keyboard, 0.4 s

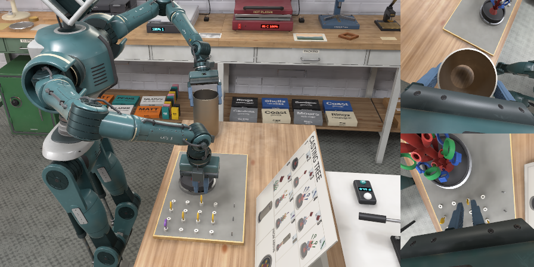R -16 787 975, 2 99 17, 99 1 -14, 18. L 5 718 1411, 7 83 -56, -99 0 -14, 99. Base. Camera 866, -1 52 85, 100 2 0

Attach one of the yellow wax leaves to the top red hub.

R> f6 s2 q1 L> x13
